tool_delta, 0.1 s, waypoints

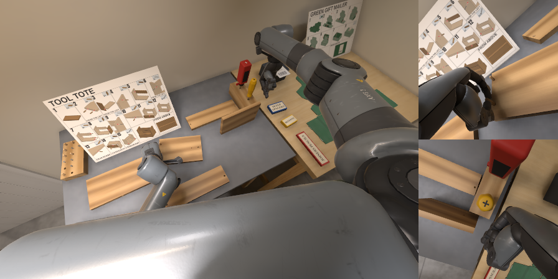R 265 540 509, 12 52 -84, -9 85 51, 0, tips 23 44 80, 24 47 124, 6 44 75, -13 40 67. L -225 663 259, -8 100 6, 45 9 -89, 0, tips 17 -36 107, 25 -54 109, 6 -45 64, -14 -43 57. Base. Head -9 62. Camera 699, 0 89 46, 100 0 0

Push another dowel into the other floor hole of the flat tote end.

R500501500499500500500t502499499i500500500m500500500r500500500 L499498502500500500501t501497499i500504497m500500500r500500500 B500500500 E500499
